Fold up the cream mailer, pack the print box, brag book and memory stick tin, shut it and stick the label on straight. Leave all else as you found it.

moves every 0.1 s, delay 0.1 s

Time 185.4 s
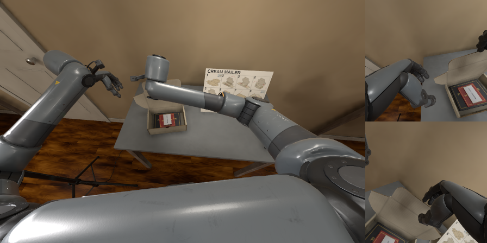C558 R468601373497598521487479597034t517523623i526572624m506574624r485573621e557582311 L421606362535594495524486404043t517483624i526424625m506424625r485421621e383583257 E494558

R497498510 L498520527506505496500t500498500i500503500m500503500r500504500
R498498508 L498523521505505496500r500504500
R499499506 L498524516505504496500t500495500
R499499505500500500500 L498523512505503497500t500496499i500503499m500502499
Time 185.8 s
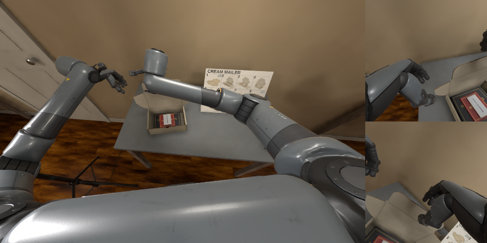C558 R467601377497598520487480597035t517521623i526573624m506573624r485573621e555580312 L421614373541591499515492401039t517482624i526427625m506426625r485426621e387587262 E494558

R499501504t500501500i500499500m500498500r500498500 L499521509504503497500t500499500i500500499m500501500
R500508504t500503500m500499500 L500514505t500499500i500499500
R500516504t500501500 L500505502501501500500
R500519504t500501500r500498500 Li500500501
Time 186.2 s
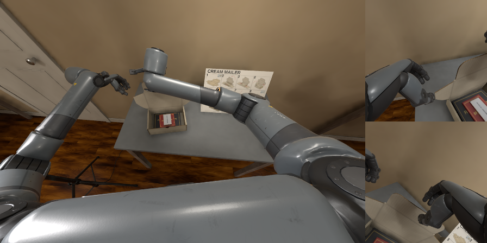C558 R467603379497598520487480597033t517523623i526572624m506572624r485571621e554581311 L420621377544590502511496401036t517479624i526427624m506427625r485427621e389589262 E494558

R500520503t500505499i500497500m500498500r500497500
R500521503t500502500m500497500r500498500
R500519503t500503500i500499500m500499500r500497500
R500512502t500499500i500499500m500499500r500499500
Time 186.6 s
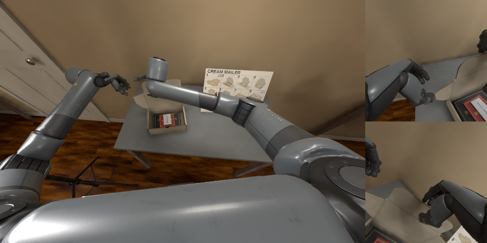C558 R466612381497598520487480597028t517526623i526569624m506570624r485569621e553584310 L420621377544590502511497401035t517479624i526427625m506428625r485427621e389589262 E494558

Rt500503500i500496500m500496500r500495500
hold
Ri500496500m500496500r500495500
R500500500t500503500i500496500m500496500r500495500
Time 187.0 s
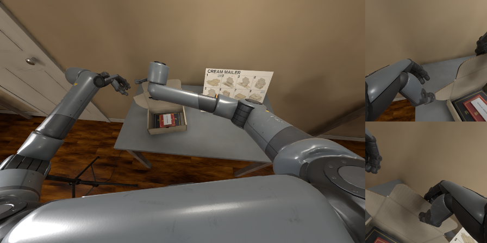C558 R466614381497598520487480597022t517528623i525566624m506567624r486564621e553584309 L420621377544590502511497401035t517479624i526427625m506428625r485427621e389589262 E494558

Ri500496500m500496500r500495500
Rt500503500i500496500m500496500r500495500
Rt500503500i500496500m500496500r500495500
Ri500496500m500496500r500495500
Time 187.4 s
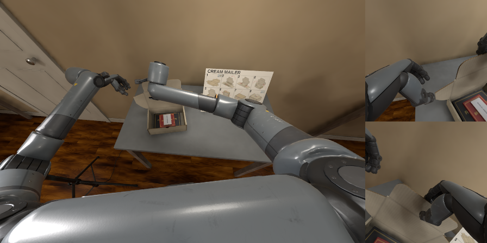C558 R466614381497598520487480597015t517530623i525562624m506562624r486559621e553584309 L420621377544590502511497401035t517479624i526427625m506428625r485427621e389589262 E494558

Rt500503500i500496500m500496500r500495500
Rt500503500i500496500m500495500r500495500
Rt500503500i500496500m500495500
Rt500503500i500495500m500495500
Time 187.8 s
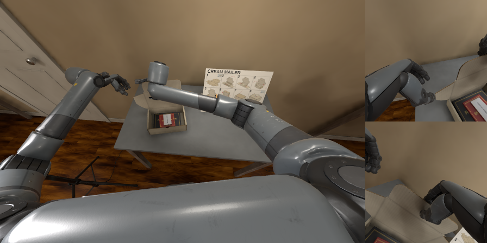C558 R466614381497598520487480597006t517534623i524557625m506557624r487553621e553584309 L420621377544590502511497401035t517479624i526427625m506428625r485427621e389589262 E494558

Rt500504500i500495500m500495500
Rt500502500i500499500m500500499
Rt501507498i500497498m500500499r500498499
R500500500t501513495i500495497m500498498r500497499
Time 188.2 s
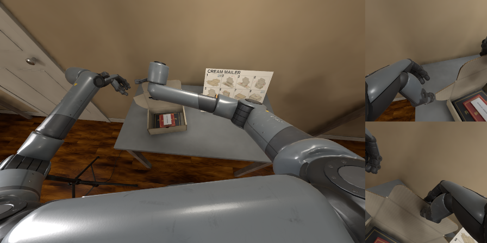C558 R466614381497598520487480597001t517535624i524553625m506553624r487553621e553584310 L420621377544590502511497401035t517479624i526427625m506428625r485427621e389589262 E494558

Rt501514495i500494497
Ri499493497m500496498r500496498
Rm500496499
hold
hold
Rt502513496
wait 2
R500499499501500500500
R501501495509500501500
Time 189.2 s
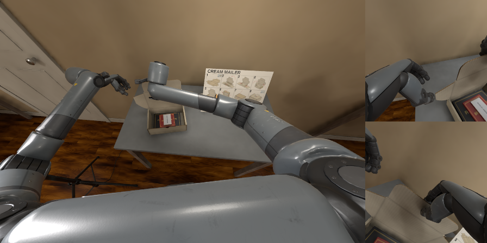C558 R466614381497598520486480597000t517537623i524552624m506552624r487552621e553584309 L420621377544590502511497401035t517479624i526427625m506428625r485427621e389589262 E494558

R502502490517501502500e515510493
R501502490513501502500
R501501496506500501500
R500501500
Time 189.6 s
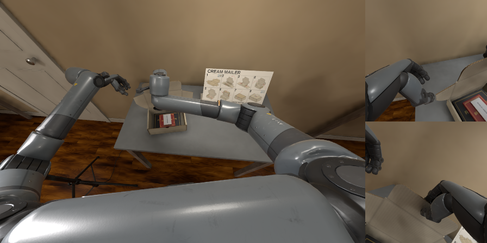C558 R466614379495593536487464592000t517537623i524552624m506553624r487553621e558587308 L420621377544590502511497401035t517479624i526427625m506428625r485427621e389589263 E494558

hold
hold
hold
R501503495510501501500
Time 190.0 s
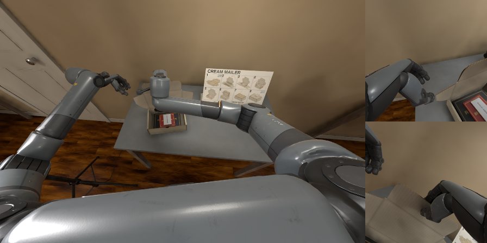C558 R467614379495593537487463592000t517537623i524552624m506553624r487553621e558587307 L420621377544590502511497401035t517479624i526427625m506428625r485427621e389589262 E494558

R502506489521501503500i500494498m500496497
R503509485526500504500
R503513485528500504500e508513488
R502517486527500503500e503511491
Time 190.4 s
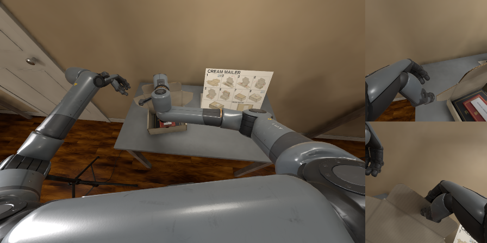C558 R467615375491577563490436577000t517538623i524554624m506554624r487554622e562593303 L420621377544590502511497401035t517479624i526427625m506428625r485427621e389589263 E494558

R502520489525500503500e497510492
R502522492523500503500e492510493
R501524494521500503500t502509497i499491497m500493497e487509494
R501525497520501503500
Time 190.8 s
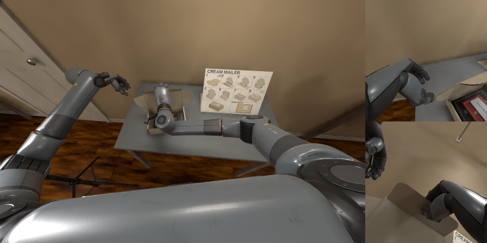C558 R468619371488548587493412548000t517540622i524555625m506555624r487555622e560597301 L420621377544590502511497401035t517479624i526427625m506428625r485427621e389589263 E494558

R501525499519501502500
R501524499518500502500
R501521499516500503500t501508497i500494497m500495498r500496498
R501514500510500502500t500503499i500498499m500499499r500499500
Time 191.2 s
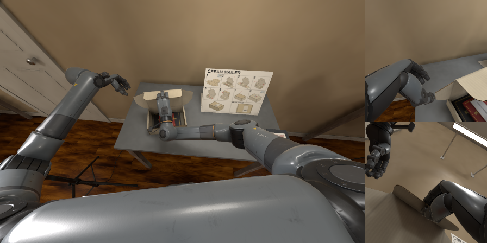C558 R468627369487521597497402521000t517538623i524553625m506553624r487553621e549601297 L420621377544590502511497401035t517479624i526427625m506428625r485427621e389589263 E494558

Rt500501499i500501500m500501500r500502500
R500502502500500500500t500500499i500502500m500502500r500502500
Rt500499500i500502500m500502500r500503500
Rt500498500i500502500m500502500r500503500
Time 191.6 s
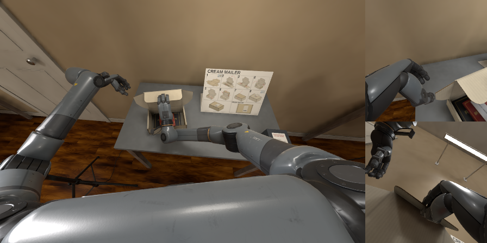C558 R468629369487515598498401514002t517537622i524556625m506556624r487555621e547601296 L420621377544590502511497401035t517479624i526427625m506428625r485427621e389589263 E494558

Rt500494501i501506500m500506500r500505500
Rt500490501i501511500m500511500r499512500
Rt500492501i501511499m500511500r499511499
Ri501509499m500509500r499509498
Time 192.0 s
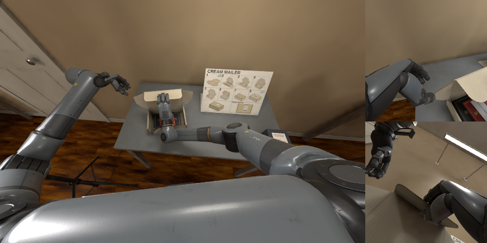C558 R468629369487515598498401515019t517530623i525566625m506565624r486565622e547601296 L420621377544590502511497401035t517479624i526427625m506428625r485427621e389589262 E494558

Rr499505498
Rt500499500
Rt500503500i500503500m500502500r500504500
R501497501497500500500t501508499i500498500m500498500r500502501
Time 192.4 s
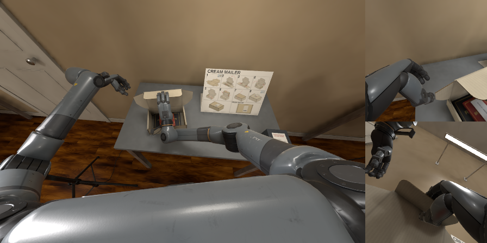C558 R468629369487515598498401515029t517527624i526573624m506573624r485573620e547601296 L420621377544590502511497401035t517479624i526427625m506428625r485427621e389589262 E494558

R501494501494500499500t501513497i499493499m500495499r500500501
R500493500494500499500t501515496i499490499m500493499
R500492499493500499500t501511496
R501490497490500499500t500501499i500496500m500498500r500499500
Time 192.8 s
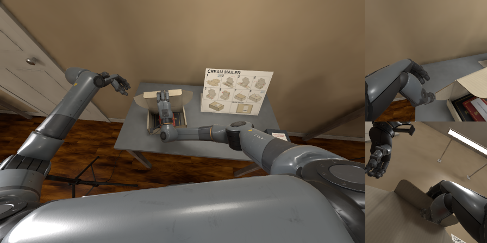C558 R468627369487523597497403523011t518541621i525568624m506569624r485574621e553600297 L420621377544590502511497401035t517479624i526427625m506428625r485427621e389589262 E494558

R501487495488500499500t499488502i500501500m500501500r500498500
R501485492487500498500t499480504i500504501m500504501
R501483489487500498500t499484503i500503501m500502501r500497500
R502482485488500499500t500488502i500504501m500504501r500501500e516496501
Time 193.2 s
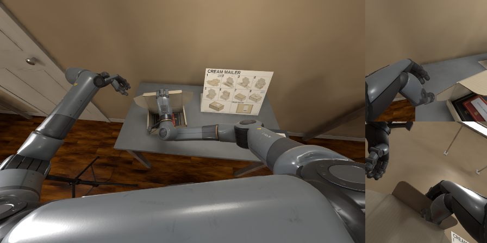C558 R468622366488541590494409540023t517530623i526569624m506570624r485572621e561599298 L420621377544590502511497401035t517479624i526427625m506428625r485427621e389589262 E494558

R505481484488500499500t500495500i500502500m500501500r500501500
R519482491486497497500t500496500i500503500m500502500r500502500
R534486500483494496500
R546488506481492496500i500501500e557474496
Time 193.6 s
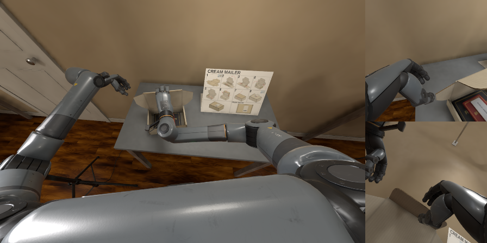C558 R475615361487559579489419558034t517522623i526572625m506572625r485573621e576595297 L420621377544590502511497401035t517479624i526427625m506428625r485427621e390589262 E494558

R552489508480491496500e560464494
R553489509480491495500e559456490
R549491510480491496500e550452488
R536497513482495500500e532462492
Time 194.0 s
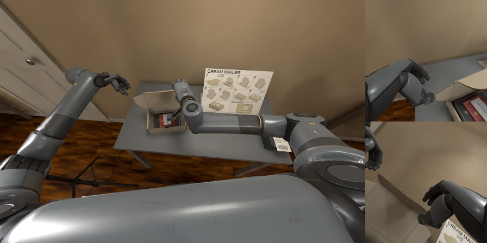C558 R496611364483581556475441577035t517521623i526573625m506572625r485573621e599577293 L420621377544590502511497401035t517479624i526427625m506428625r485427621e389589262 E494558

R523503518484499504500
R515507521484501506500
R513508523485502506500
R513508523485502506500
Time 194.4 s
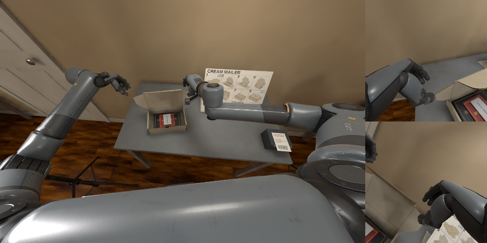C558 R505613371476591534476461589035t517521623i526573625m506572625r485573621e604568293 L420621377544590502511497401035t517479624i526427625m506428625r485427621e389589262 E494558

R514508522485502506500
R514508521485502507500
R513509521485502507500
R513509522485501506500
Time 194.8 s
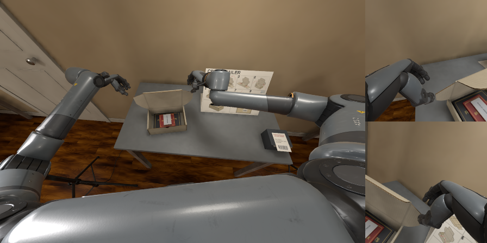C558 R511617380467594513481480596035t517521623i526573625m506572625r485573621e603563297 L420621377544590502511497401035t517479624i526427625m506428625r485427621e389589262 E494558

R513509522485501506500
R513509521485502506500e488481516
R512508520486502506500
R508504512491501504500
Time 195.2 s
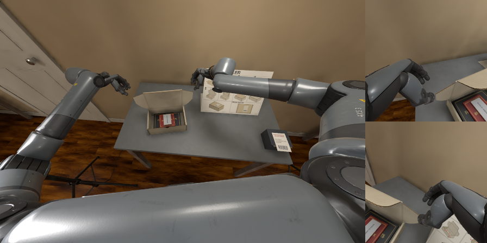C558 R516621388459591493484500599035t517521623i526573625m506572625r485573621e598555303 L420621377544590502511497401035t517479624i526427625m506428625r485427621e389589262 E494558

R503501503
hold
hold
hold
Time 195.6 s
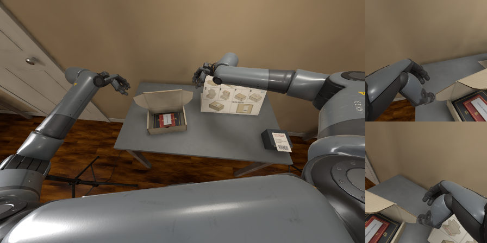C558 R517621390457589488484505599035t517521623i526573625m506572625r485573621e598554303 L420621377544590502511497401035t517479624i526427625m506428625r485427621e389589262 E494558

hold
R496509498500501500500t500502500i500499500m500499500r500499500 L504508500t500499500i500501500m500501500r500501500
R492517495501502500500t500506499i500496499m500498499r500498500 L508516499501499500500t500498500i500502500m500502500r500502500
R491520494501502500500t500501500i500499500m500499500 L510520498t500496499i500504499
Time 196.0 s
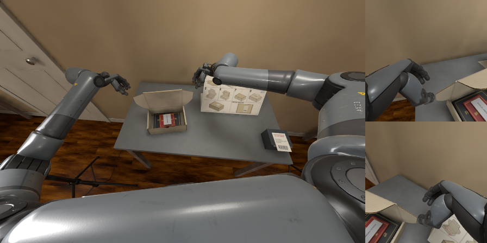C558 R516624390457590489485505599034t517521623i526572625m506572625r485573621e597557303 L422623377544590502511497401034t517479624i526428625m506428625r485427621e390591262 E494558

R491519495501502500500t500505500i500497500m500498500r500498500 L510519499501499500500t500498500i500502500m500502500r500502500
R491519495501502500500t500499500i500501500m500501500 L510520499501498500500t500497500i500503500
R492519495502502500500t500504500i500498500m500499500r500498500 L510520499t500494499i500504499m500502499r500502500
R492519494502502500500t500500501m500498500 L509519499501499501500t499500500i500501500m500501500
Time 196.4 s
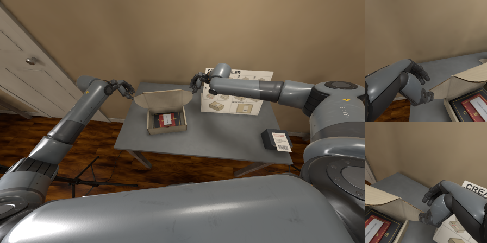C558 R512632388457590492488503599029t517525623i526570624m506571624r485570621e595564303 L426632376544590504513498401028t517475623i525431625m506430625r485430621e393595260 E494558

R492518495501502500500t500502500m500499500r500495500 L508518498501499501500t500497499i500503499m500502499r501507500
R495512497m500498500r500499500 L506512498t500501501i500500501m500501501r500503500
R498503499t500505500i500496500m500495500r500496500 Lt500497500i500504500m500505500r501506500
Rt500504500r500496500 Li500504500r501506500
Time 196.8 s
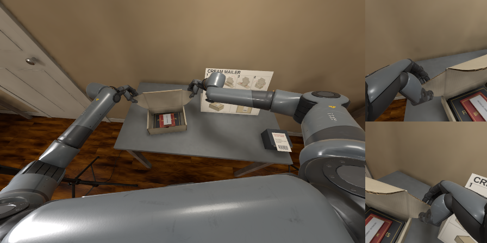C558 R510638386457590494490502599025t517527623i525569624m506569624r486567621e594569302 L429638376543590505514499401024t517473623i525434625m506432625r486434621e395597260 E494558

Ri500496500m500495500 Lt500496500i499505500m500505500
Rt500504500i500496500m500495500r500496500 Li500505500m500505500r501506500
Ri500496500m500495500r500496500 Lt500497500i500504500m500505500r501506500
Rt500504500i500496500m500495500r500496500 Lt500497500i500505500m500505500r501506500
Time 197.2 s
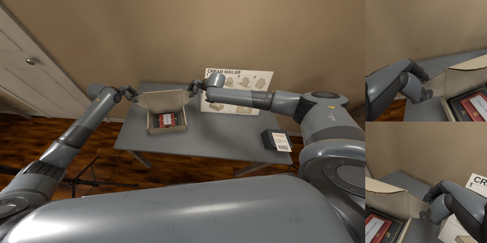C558 R509638386457590494490502599015t517531623i525563625m506562625r486562621e594569302 L429638376543590505514499401014t517470623i525440625m506438625r486442621e395597260 E494558

Rt500504500i500495500m500495500r500495500 Lt500496500i500505500m500505500r501506499
Rt500504500i500495500m500495500r500495500 Lt500496500i500505500m500505500
Rt500504500i500495500m500495500r500495500 Lt500496500i499506500m500505500
Rt500504500i500495500m500495500r500495500 Lt500496500m500505500r500501500
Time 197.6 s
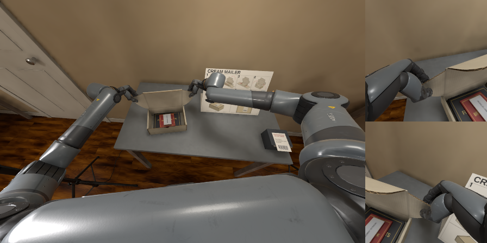C558 R509638386457590494490502599004t517536624i524558625m506557625r487557621e594569302 L429638376543590505514499401004t517465623i524445625m506444625r487448621e395597260 E494558

Rt500504500i500495500m500495500r500496500 Lt500496501
Rt500501499i500499499m500499499r500495500 L500500500t500498499i500503499m500501499r500503500
Rt500506498i500498499m500498499 Lt501493498i500505498m500501499r500504500
Rt501511496i500496498m500497498 Lt501488495i499507497m500503498
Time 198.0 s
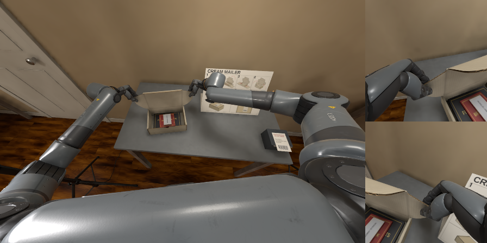C558 R509638386457590494490502599001t517537624i524554624m506554625r487551621e594569302 L429638376543590505514499401000t517464624i524448625m506447625r487450621e395597260 E494558

Rt501513496i500495498m500496498 Lt501487495i499508497
Li499509497m500505498
Ri500494498m500495497r500499500 Lt501488496
hold
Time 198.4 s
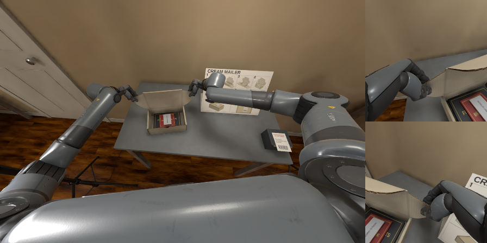C558 R509638386457590494490502599000t517539623i524554624m506555625r487550621e594569302 L429638376543590505514499401000t517462623i524448625m506447625r487452621e395597260 E494558

hold
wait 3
R500500499500502500500 L500500499500498500500
R500501495498509499500 L502500495498491500500
R499501490497516498500 L503501490496484500500
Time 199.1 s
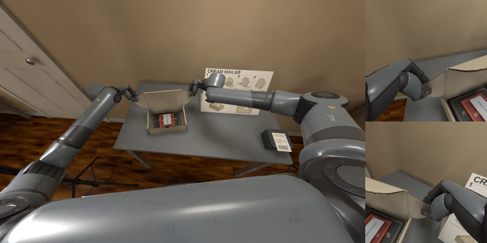C558 R509638386457590495493502600000t517539623i524554624m506555625r487549621e594571301 L429638376543590506517499401000t517463623i524449625m506447625r487452621e396598258 E494558

R499501488496519498500e499510496 L505501488495481501500
R497501488496520499500e496509498 L507501488495479501500
R493501487494525500500t503512496i500496498m500493497e491511501 L510501489494474499500
R489501484491529502500 L514502488492470496500
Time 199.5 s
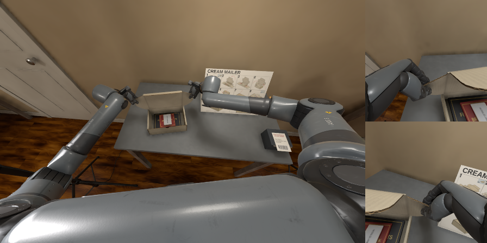C558 R510639382458591502522508597000t515539623i524553624m506556625r487549621e593575300 L430638371539591513546493411000t516463623i524449625m506446625r487452621e401604255 E494558

R486501483490531502500 L518502488491469495500t504487496i499507497m500506497e524514506
R485502484490531503500 L519503488491470495500
R485503487491527505500 L518504491492474493500
R487505489492522508500 L516505494494478490500
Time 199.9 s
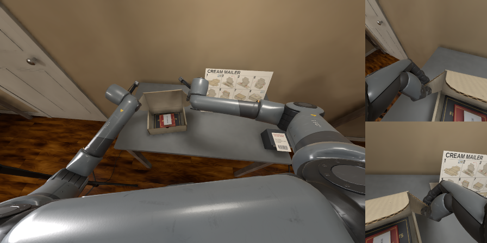C558 R505639376457590509562522575000t516539623i524555624m506555625r487549621e585582303 L436638367538590520579479442000t516463623i524448625m506447625r487452621e411610258 E494558

R488506491493520509500e488511500 L515506495495480489500
R488506490494519510500e489510499 L515507495496481489500
R489507491496514510500 L514508495499486490500
R491509491499509511500 L512509495502490489500
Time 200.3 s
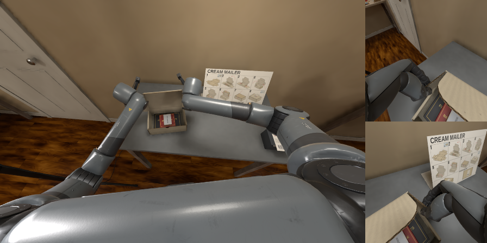C558 R501639372450585516578536552002t517538624i524556624m506556625r487549621e582586302 L440639364544585529588465469002t516465624i524447625m506447625r487452621e419614257 E494558

R492510491501507512500 L511510495504492489500t503485495m500504498
R493511491502507512500 L511511495505494490500
R494513490505503509500 L509513494507498493500
R496516490509499505500e508517480 L507516493510501497500
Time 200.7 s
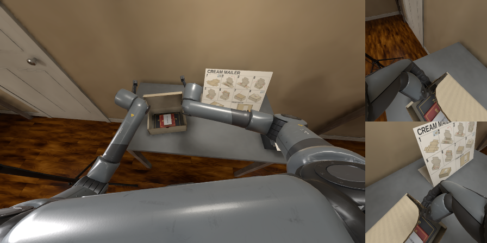C558 R500641369441576527578544544005t517534624i524556624m506557625r487549621e584592296 L443640362549577541587457476005t517467624i524446626m506445625r487452621e422617249 E494558

R497517489512497503500e506522475 L506517491512503500500
R498517488512497503500e504525470 L505517491513503501500
R498517490513497501500e502523470 L505517492513503502500
R499518491514497499500t504517494e499521471 L504518492513503504500
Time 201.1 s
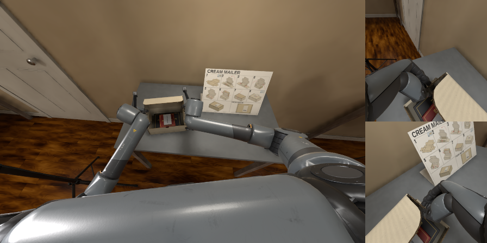C558 R500645365440569540577536553005t516535624i524556624m506557626r487549621e586601285 L443645358548568555588465468005t517467624i524446626m506445625r487452621e422619235 E494558

R499518491514497498500e498520471 L503518492513504505500
R499517492513496498500e497518473 L503517493513504505500
R499512495508497499500e499510482 L503512496508503503500
R499508498
